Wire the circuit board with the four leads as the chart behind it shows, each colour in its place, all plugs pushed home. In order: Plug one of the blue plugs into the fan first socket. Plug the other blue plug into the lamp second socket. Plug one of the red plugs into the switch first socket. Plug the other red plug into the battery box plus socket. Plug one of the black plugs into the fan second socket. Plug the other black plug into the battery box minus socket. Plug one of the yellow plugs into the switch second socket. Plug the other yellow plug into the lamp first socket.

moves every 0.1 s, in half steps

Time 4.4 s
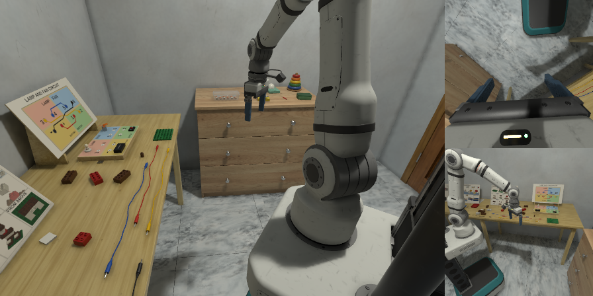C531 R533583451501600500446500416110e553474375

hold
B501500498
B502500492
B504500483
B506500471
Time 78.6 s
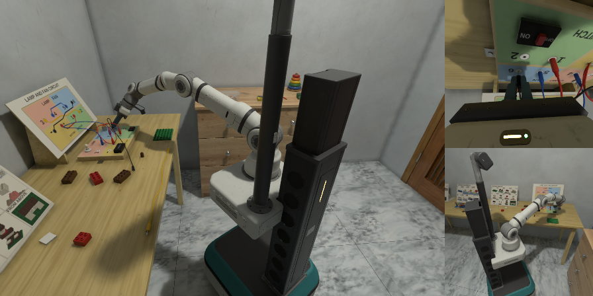C531 R353630528440577477535500406009e463564491

hold
hold
R500512500
R500518500
R500524500
R500524500
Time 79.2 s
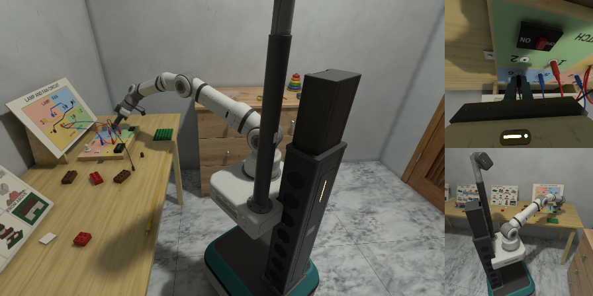C531 R353631528439576477535500406009e463564492

R500528500
R500530500
hold
R500526500
R500516500
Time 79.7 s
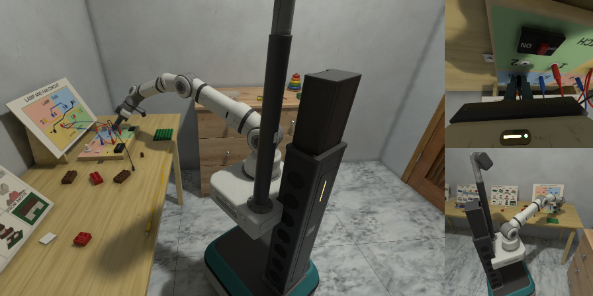C531 R353633528439576477535500406010e463564492

R500506500
R500500500
R500496500
hold
hold
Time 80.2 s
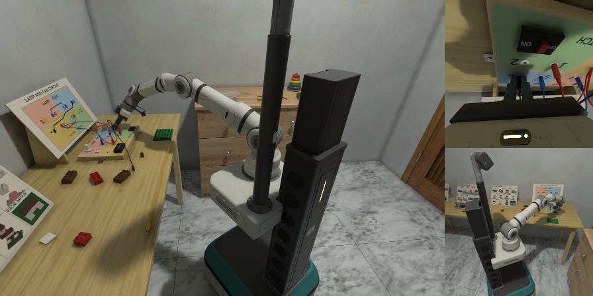C531 R353633528440577477535500406009e463564492

R500496500500500500516
hold
hold
hold
hold
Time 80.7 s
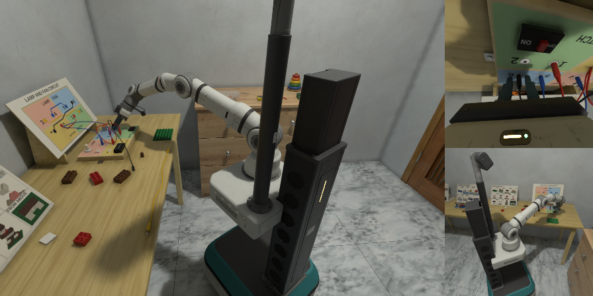C531 R353632528440577477535500406025e463564492

hold
R507492502
R518480505
R536462510500502500500
R557448510
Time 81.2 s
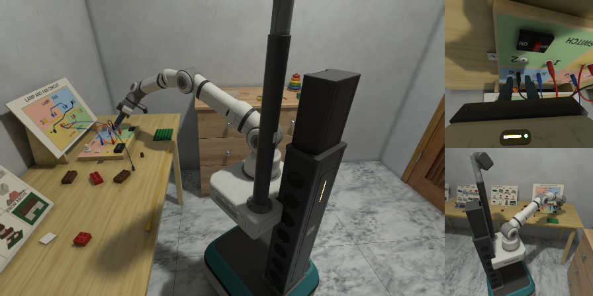C531 R358628530440577478535500406025e466559492

R577444500503510491500
R593448476508522477500
R591458456509530466500
R577470450508534464500
R560482450505534461500
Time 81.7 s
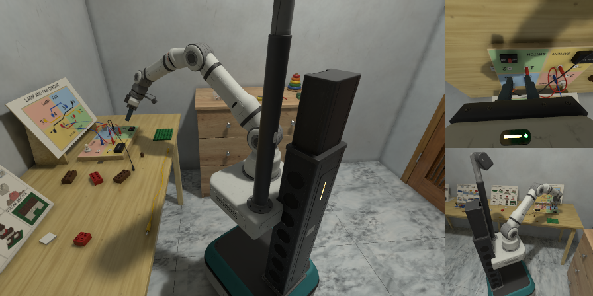C531 R378617522454589494514500401025e478534481

R552488445502534460500
R553488440500536458500
R554490436499540456500
R551492428496542453500
R548494423492542452500
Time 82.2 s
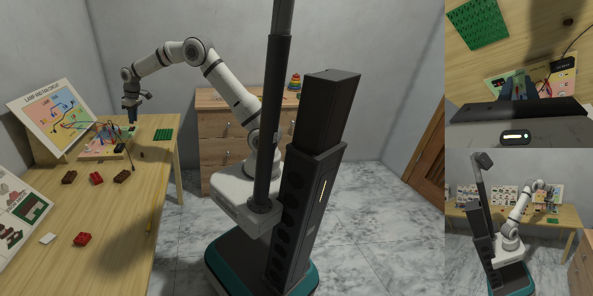C531 R391614506489599502480500402025e479528469

R543496422488542453500
R540498419485544457500
R535502416483544457500
R533502415479542458500
R528504412475542459500
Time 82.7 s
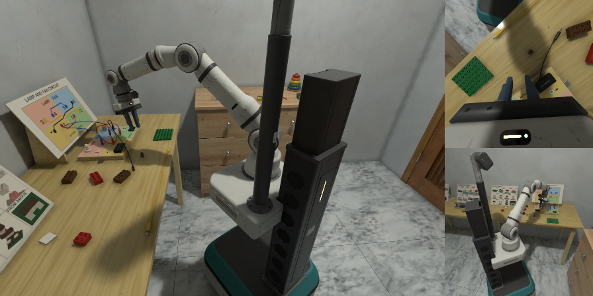C531 R401614486522596485446500416025e472532465

R523506411471542461500
R521510410470542463500
R517512411467542466500
R516516409464544469500
R513520406462544470500
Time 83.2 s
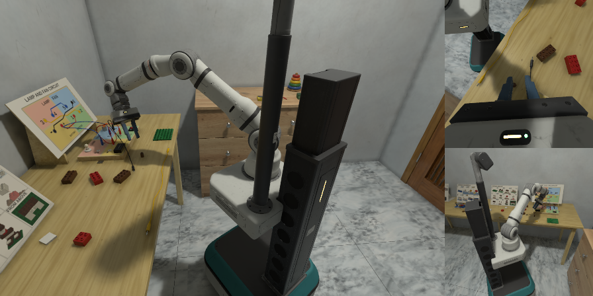C531 R405617464536579450419499441025e467538465

R513530406465538475500
R510538409472530483500
R508544424483520491500
R505546446490510495500
R501542468
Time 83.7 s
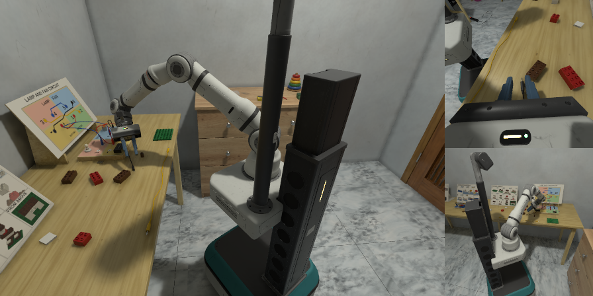C531 R407627446533564431410500457025e464541463

R500532485
R500518494
R501510498
hold
hold
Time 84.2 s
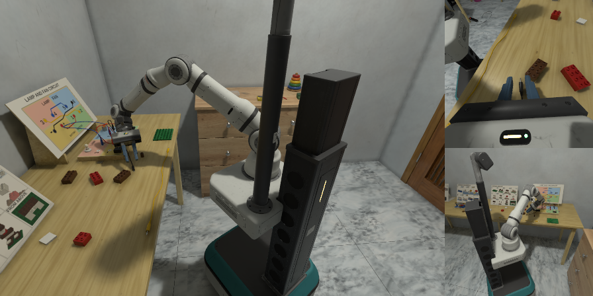C531 R407631444533564431410500457025e463543463

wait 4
R498510501500500500495
R496522501
R497534503
R497534503500502500500
R498530501
